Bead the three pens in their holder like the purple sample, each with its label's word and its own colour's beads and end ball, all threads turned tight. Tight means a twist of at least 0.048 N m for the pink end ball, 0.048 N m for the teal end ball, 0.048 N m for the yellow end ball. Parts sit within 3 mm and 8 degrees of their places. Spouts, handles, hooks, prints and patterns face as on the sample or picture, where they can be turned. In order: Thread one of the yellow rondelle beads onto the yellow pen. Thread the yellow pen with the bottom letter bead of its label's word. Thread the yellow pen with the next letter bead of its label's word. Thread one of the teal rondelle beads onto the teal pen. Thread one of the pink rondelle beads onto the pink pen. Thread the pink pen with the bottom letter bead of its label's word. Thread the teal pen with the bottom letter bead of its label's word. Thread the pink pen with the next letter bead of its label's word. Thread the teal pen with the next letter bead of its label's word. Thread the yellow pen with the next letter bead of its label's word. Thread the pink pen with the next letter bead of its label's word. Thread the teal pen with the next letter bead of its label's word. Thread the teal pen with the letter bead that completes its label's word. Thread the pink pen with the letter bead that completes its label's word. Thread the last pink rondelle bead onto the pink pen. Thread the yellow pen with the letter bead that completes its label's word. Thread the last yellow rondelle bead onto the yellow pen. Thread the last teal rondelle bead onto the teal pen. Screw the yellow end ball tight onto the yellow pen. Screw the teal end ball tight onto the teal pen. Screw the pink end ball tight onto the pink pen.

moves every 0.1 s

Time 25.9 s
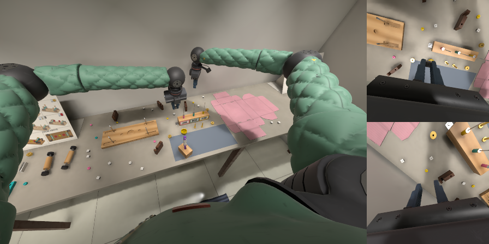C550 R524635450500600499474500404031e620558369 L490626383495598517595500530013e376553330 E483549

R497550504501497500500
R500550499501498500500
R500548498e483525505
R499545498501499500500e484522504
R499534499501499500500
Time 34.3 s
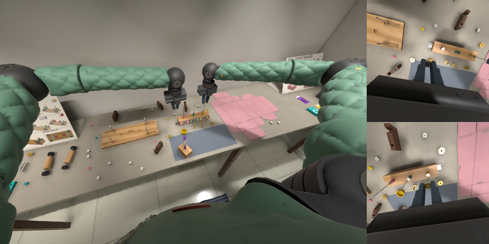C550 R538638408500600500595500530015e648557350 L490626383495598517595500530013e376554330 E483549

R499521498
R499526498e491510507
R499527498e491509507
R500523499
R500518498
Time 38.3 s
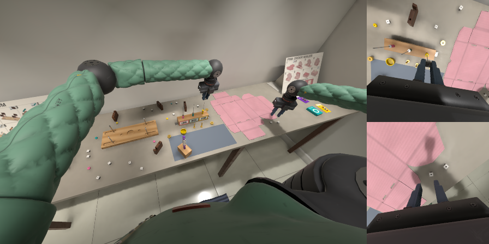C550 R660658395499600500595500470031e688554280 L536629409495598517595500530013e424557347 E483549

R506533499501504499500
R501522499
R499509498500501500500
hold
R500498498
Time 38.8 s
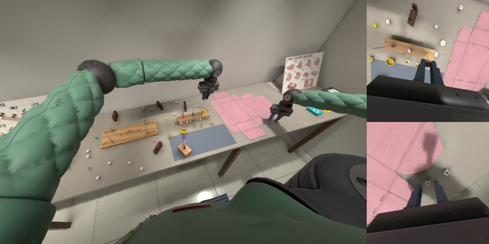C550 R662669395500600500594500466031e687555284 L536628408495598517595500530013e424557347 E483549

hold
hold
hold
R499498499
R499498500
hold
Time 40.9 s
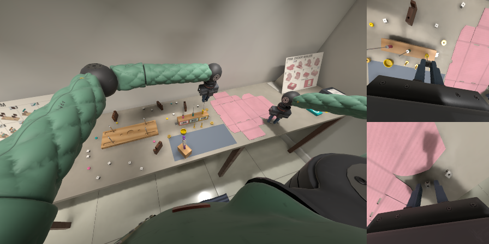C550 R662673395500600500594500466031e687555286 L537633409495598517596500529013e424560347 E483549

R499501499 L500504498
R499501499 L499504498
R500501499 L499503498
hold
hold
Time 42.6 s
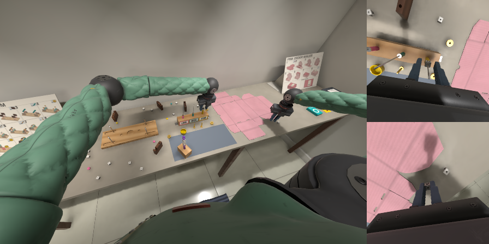C550 R662665395500600500595500468013e688554282 L537652408495598518596500529031e426571346 E483549

R490450500500495500500e501502494 L500488499
R479453502500494500500e500502502 L500478498
R464466503500493500500 L499465499
R452480504499493500500 L498454499e502479502
R445487505499494500500 L494448498500501500500e499474502
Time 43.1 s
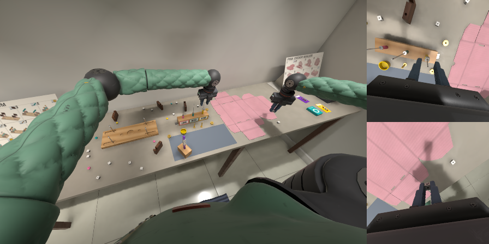C550 R648645397500600500598500479013e688554281 L537638409495598518596500529031e425563347 E483549

R445488505500494500500 L488451496500502500500e492478500
R446489504500493500500 L472469492499505500500e478489497
R445489503500493500500e489502534 L457488487499509500500e462495493
R445490503500494500500 L449501486500510500500e455501490
R446490504500494501500 L448504486500511500500e456506488
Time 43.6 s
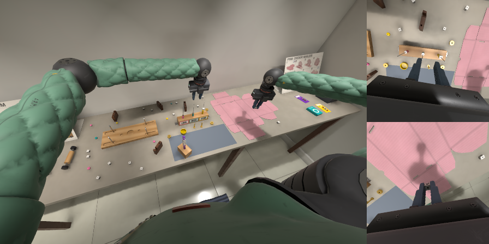C550 R618640399501600500600499491013e684555295 L520625404497598518598500518031e406554344 E483549

R447489505500493501500 L449504486500511500500e456504486
R447490505500493500500e483501540 L450506486500510500500e458504484
R447490504500493500500 L450507486499510500500e458508482
R447487504500493500500 L450503486499510500500e458503480
R445490504500492500500 L448507485499510500500e458504478
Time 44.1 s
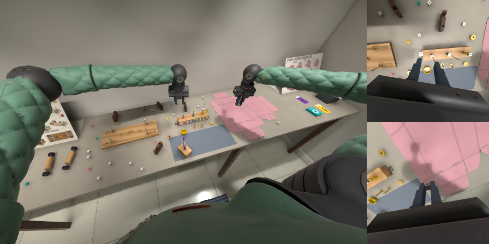C550 R589636402500600500600500504013e676555314 L493630397501598518600500497031e379556333 E483549

R445489505500492501500 L448506486500511500500
R446489504500492501500e472497543 L449504486500511500500
R447490503500492500500 L450506485500510501500
R445489504501492500500 L449506485500510501500
R447490504500492500500 L450505486499510500500e467502472
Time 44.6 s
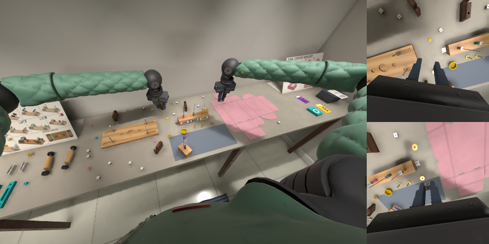C550 R560630405500600500598500519013e663554335 L465633390504598517597500477031e355557316 E483549

R449490505500492500500 L449505486499509500500e466501469
R452491504500493501500 L449505486500509500500e468504468
R466497502500495501500 L450506485500509500500e471505468
R480502501 L450505486500509500500e472503467
R491503499501499500500 L448506485500509501500e473502466
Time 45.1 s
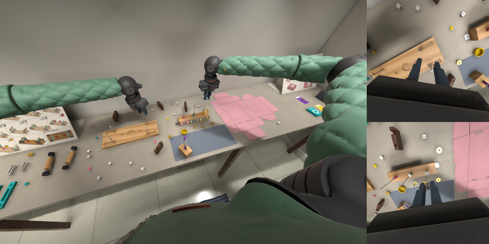C550 R539629408500600500595500530013e650553349 L438637383507598516592500460031e337557296 E483549

R498501498 L450506485500509501500e476504466
Re494500506 L450503487500508500500e478504466
L449506486500508500500e480502467
L447509485499508500500
L449504487500508500500
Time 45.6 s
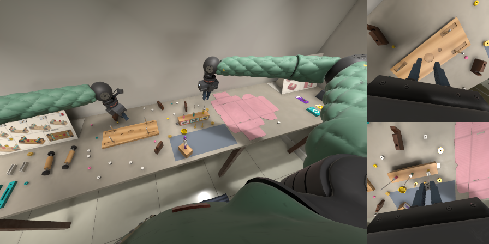C550 R539629408500600501595500530013e650554350 L410640375509599514584500446031e323557275 E483549

L449506486500508500500
L449506486500509501500e487501470
L450505486500508501500e489500472
L450505486500508500500e490502472
L450508486500508500500e492503475
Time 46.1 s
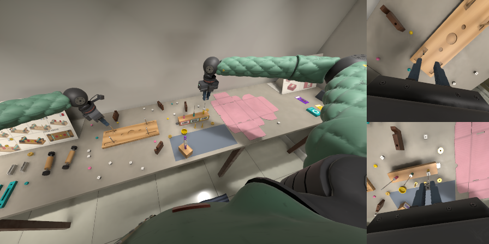C550 R539629408500600500595500530013e650554350 L382645368511599512574500433031e315558255 E483549

L450510486500509501500e494504479
L454518488500510501500e496508484
L461528489500511500500e498511490
L473537492500510500500e501513501
L485540495500509501500
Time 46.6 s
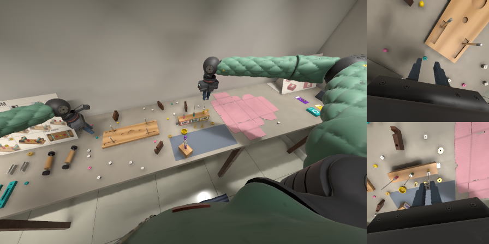C550 R539629408500600500595500530013e650554350 L359658363513599510560500420031e312561244 E483549

L494532498500507501500
L498522498500505500500
L500511498
hold
hold
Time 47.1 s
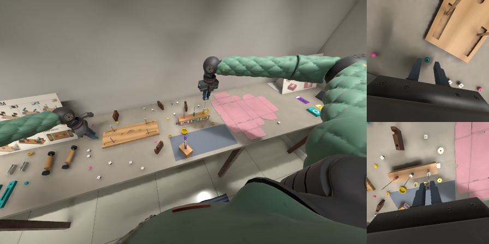C550 R539629408500600500595500530013e650554350 L357669362514599509554500416031e313565246 E483549

hold
hold
hold
R501499499 L502499500
R502499499
hold
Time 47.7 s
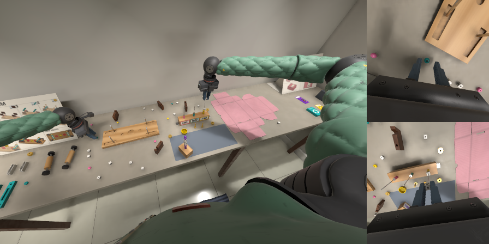C550 R539629408500600500595500530013e651554350 L358669362514599509554500416031e313565246 E483549

R501499499 L501498499
hold
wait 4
R501500499 L500499499
R501502499 L500501500
R501504499 L500503500
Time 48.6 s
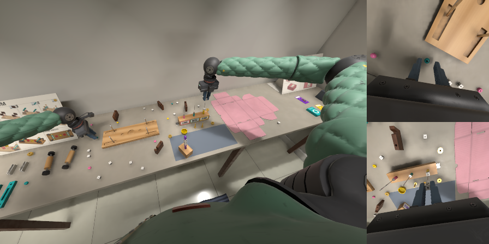C550 R539630408500600500595500530013e651554350 L358670362514599509554500416031e313566246 E483549

R500505500499501500500 L500504500
R500504500 L500504500
R500504499 L500503500
R501504499 L500502500
R501504499 L501502499
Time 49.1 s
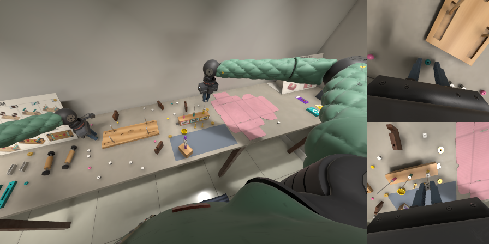C550 R539633408500600499596500529013e650555350 L358672363514599509554500416031e313567247 E483549

R501504499 L501502499
R500504499 L500502500
R500505499 L500502500
R500504499 L501502499
R500502499 L501501499
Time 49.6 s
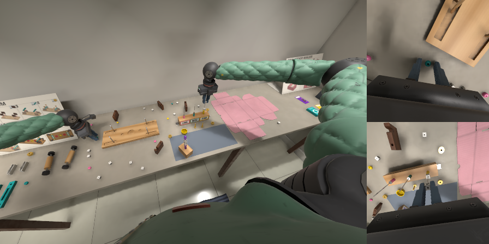C550 R539636408500600499596500529013e650556350 L358674363514599509554500416031e313568248 E483549

hold
hold
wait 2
R501507499 L500499499500500500478
R501516499
R501522500
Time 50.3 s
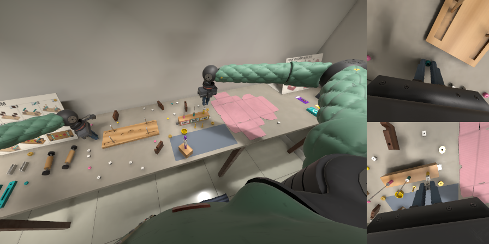C550 R539641409500600499596500529013e649558351 L358674363514599509554500416015e313568248 E483549

R500523500e492506507
R500519499e493506506
R501511499501501500518e492506506 L501496499500500501494
R501505499 L501488499e501494506
L500476499500500500504
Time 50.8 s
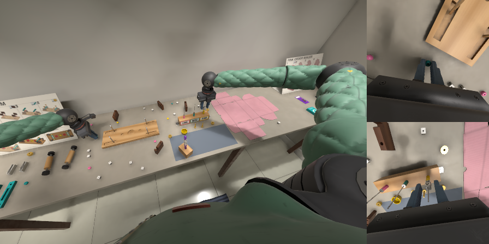C550 R539649408500600500596500529031e648560351 L358671363513599509554500416014e313567248 E483549

L500462499500498500500
R501497499 L501452499500495500500
R500489499 L502446500500494500500e498485496
R500480499 L507447501500493500500e499483500
R501468500 L520452504500491500500e501485508
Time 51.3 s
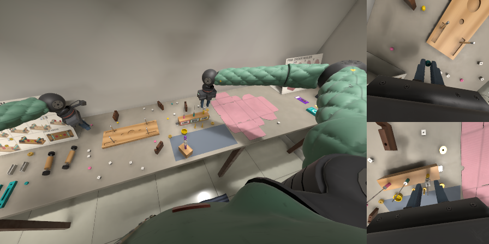C550 R539644409500600500596500529031e649559351 L360645363512599511563501422014e311558242 E483549

R501459499 L533460507500489500500e504488519
R505453499 L544474510500489500500
R512457499501500500500 L550488512500490499500
R527472499505500501500 L555494513500491499500
R541492498507500502500 L555495512500491500500e516500546
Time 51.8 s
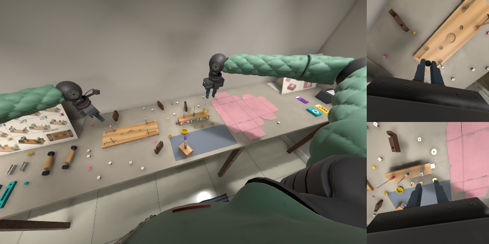C550 R548625408499600505596500529031e656553344 L386636370510599512576500436014e315555255 E483549

R546502498507500503500 L553495512500490500500e516497544
R543503497507500502500 L554495512500490500500
R532503498506500501500e519501477 L553496511500491500500
R520500499504500501500 L553494513500490499500
R509500499 L552497513500490499500
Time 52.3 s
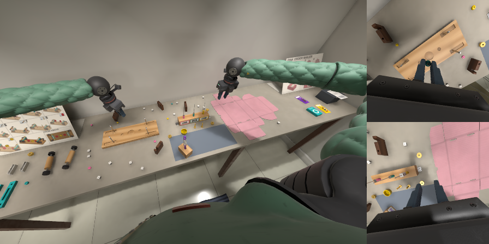C550 R565627408495599515596500529031e669553328 L414634377508599514587500451014e323553277 E483549

R502500499 L551497512500490500500e528502547
Re495504505 L552495512500490500500e530500546
L553494511501490500500e532501545
Re496498505 L553494511501489500500e533502544
L552496511500489499500e536505542
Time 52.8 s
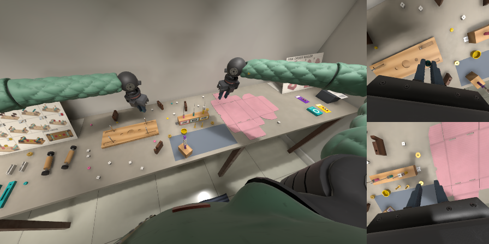C550 R565627408496599515596500529031e670554326 L444632384504599515595501470014e339553300 E483549

R499496498501500500500 L551494512500489499500e538503541
R499499498 L551497511500489500500e541506540
L552495511501488500500e545505540
L553494512501488500500e546504538
L551496511500488499500e547504535
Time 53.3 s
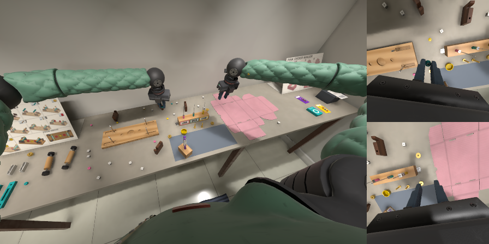C550 R565627408496599515596500529031e669554326 L473630391501599516600500492014e360554321 E483549

L552494511500488499500
L552494511501488500500
L553495511501488500500
L552495512501488500500e554503527
L552495512500488499500e556503524
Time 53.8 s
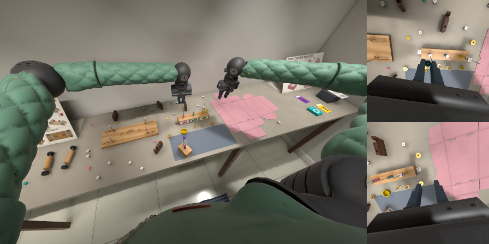C550 R565626407496599515596500529031e669554326 L501628398497599516599500515014e386554336 E483549

Re497497506 L551494511500488500500e557505522
L546496509501489500500e553507518
Re497505505 L533502506501493500500e540510512
L518503504501496499500e525506507
L507505500e515509504
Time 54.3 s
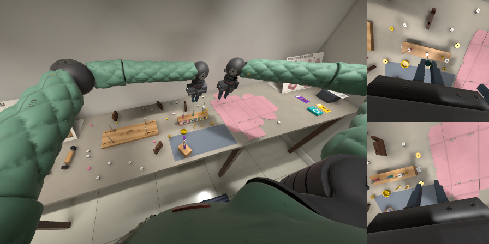C550 R564627407496599515596500529031e668553326 L520629402495599515595500530014e406555343 E483549

hold
L499498498500500500500
L499499499
hold
hold
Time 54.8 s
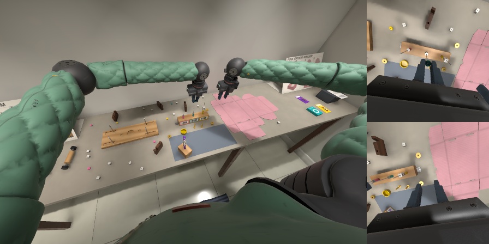C550 R564627407496599515596500529031e669553326 L520629403495599515595500530014e408556344 E483549

hold
hold
hold
L499498498
R499498498 L498498498
R498497498 L497498498
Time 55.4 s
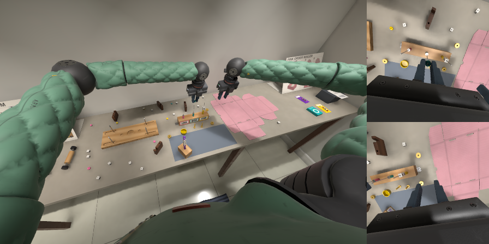C550 R564627407496599515596500529031e669553326 L520629402495599515595500530014e407556344 E483549

L498498498
hold
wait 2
L500501499
L500503499
L500504499
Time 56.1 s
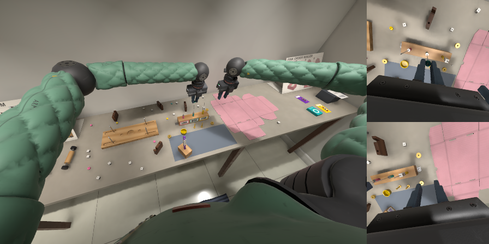C550 R564626407496599515596500529031e668553326 L520630402495599515595500530014e407557344 E483549

L500504499500499500500
L500504499
L499504499
L499504499
L499504499
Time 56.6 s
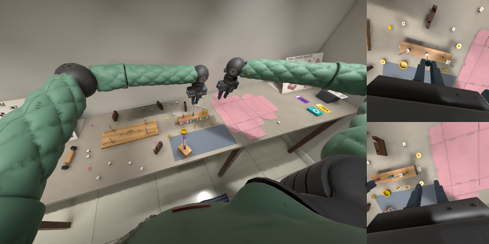C550 R564626407496599515596500529031e668553326 L520634402495599515595500531014e408559344 E483549

L499504499
L499504499
L500502499
hold
hold
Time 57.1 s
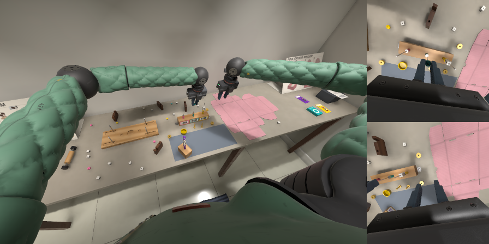C550 R564626407496599515596500529031e668553326 L520636403495599515595500531014e408560344 E483549

L499500498
L499506499
L499514499
L499522498e508514501
L499527498
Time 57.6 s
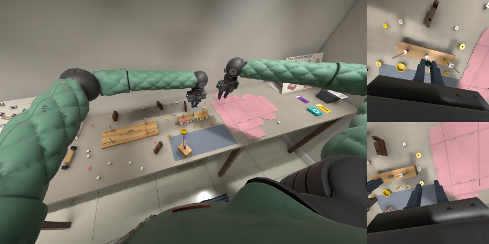C550 R564626407496599515596500529031e668553327 L520642403495599515595500531014e409563344 E483549

L499526499
L500524498
L499517498
L499511499500500500517
L500504499
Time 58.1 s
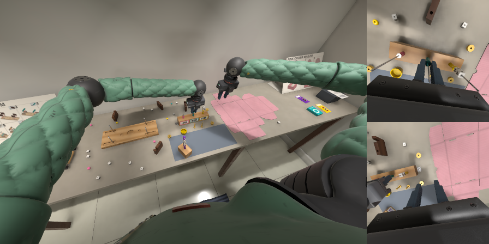C550 R564626407496599515596500529031e668553326 L519654403495599515595501531014e410570343 E483549

hold
hold
L499497498
L499488498e505494502
L499477499
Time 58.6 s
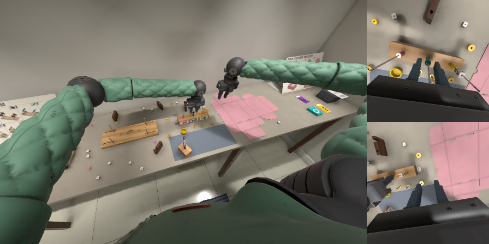C550 R564626407496599515596500529031e668553326 L519653402495599515595500531031e410569343 E483549

L500463499
L499453499
L497448498e498475501
R498498498 L492449496501501500500
R490500494 L477464490501502500500
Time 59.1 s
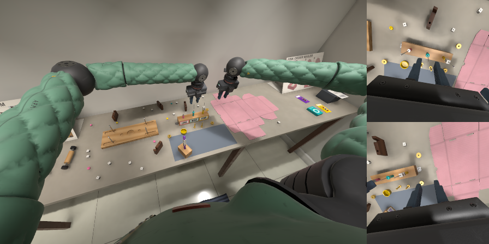C550 R564626407496599515596500529031e668553326 L518629402495599516595500530031e405555343 E483549

R480502489 L460482483501502500500
R467504484 L451497481501502500500e458499485
R458506480 L449503480501503501500e458500483
R454508477 L450506479501503501500e458501481
R453509476 L450507478501503501500e458503480
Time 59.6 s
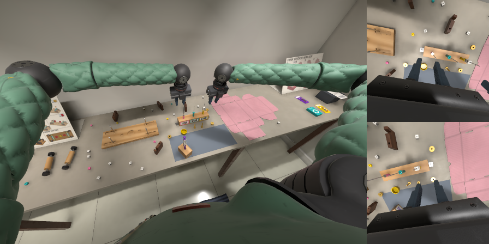C550 R546630399496599516596500529031e661555337 L494627392495598518597500525031e381553334 E483549

R452507476 L451506479501503501500e458503477
R452506476 L451506479501503500500e459504475
R452507476 L450506479501503500500e458504473
R452508476 L450505480501503500500e461504471
R453508476 L451505480501502501500
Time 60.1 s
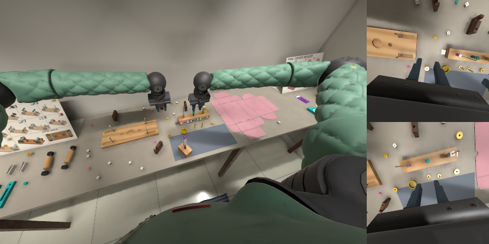C550 R520634386496599516596499529031e644557354 L467630382496598521598500519031e357552318 E483549

R453508476e457507531 L451506479501502501500
R452507476 L450506479502503500500
R453507476 L451506480502503500500
R453508476 L451507479501503501500e467502461
R452508476 L451506479501503501500e468499459
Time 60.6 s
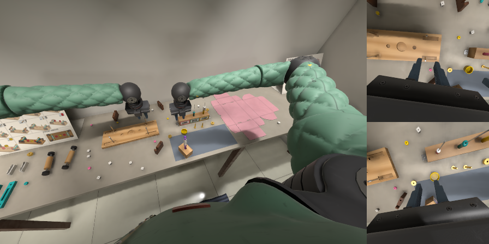C550 R494640374496599515596499529031e620562370 L440635371496597524599500514031e336553295 E483549

R452508477e447512522 L452505480501502500500e469503458
R452508476e445512520 L450506480501502500500e470505454
R453508476e446512517 L451505480502502500500e474503453
R454513476e446517514 L451507479501502500500e476504452
R458520479e449520510 L451505479501502501500e480503451
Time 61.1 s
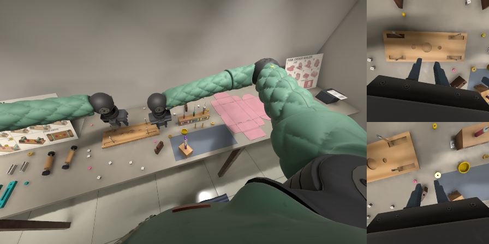C550 R469646361496599516596499529031e592569380 L414639360498596527600499510031e320554268 E483549

R465530482 L451506480501502501500e481502452
R476537488 L453506481502503500500e484504451
R487540492 L454505481e486503452
R495534496 L453506479501502501500e489503453
R500525498 L452506479501502501500e491504453
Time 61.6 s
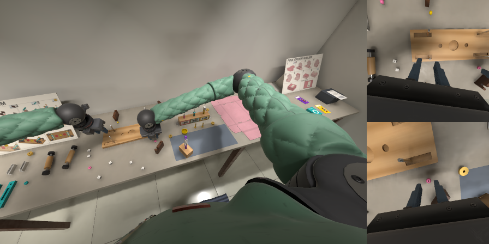C550 R457665356496599515596499529031e577582381 L387643350499596529600500505031e312555239 E483549

R501511500 L451506480502502501500e493501454
L452511480502503500500e496504458
L457517482501503500500e498506467
L463528484501503500500e499506477
L474536490
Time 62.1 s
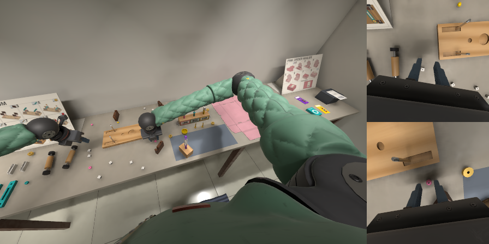C550 R457669356496599516596500529031e577584381 L362652340501595532600500500031e309557216 E483549

R501499500 L485540494500502501500
L494535497500502501500
L499522499
L501510498500501500500
hold
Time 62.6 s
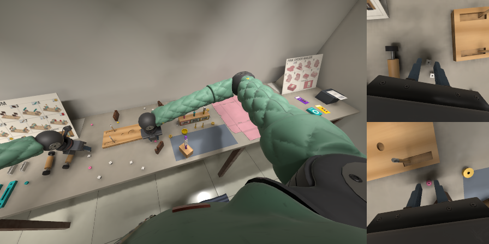C550 R457669356496599515596500529031e577584381 L357669338501595532600500497031e309561217 E483549

hold
hold
hold
hold
R502499500 L502498500
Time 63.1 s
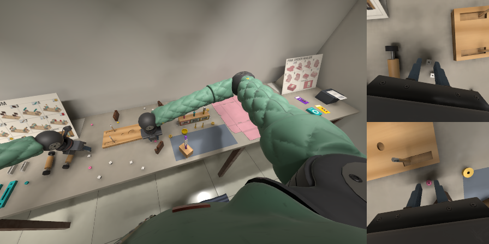C550 R457669356496599515596500529031e577584381 L357669338501595532600500497031e309561217 E483549

R503499500 L504498501
R503499500
hold
hold
R501499499
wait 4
R501505499 L502504499501501500500
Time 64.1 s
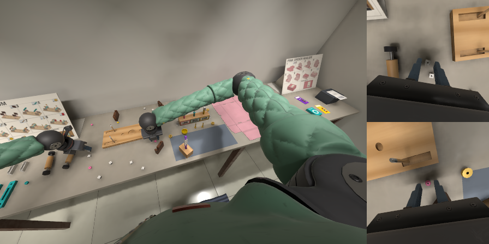C550 R457669356496599515596500529031e577584381 L358668339501595532600500497031e309561218 E483549

R501510499 L502510499501503500500
R501512499 L502513499
R501511499 L502511499
R501506499 L502505499
hold
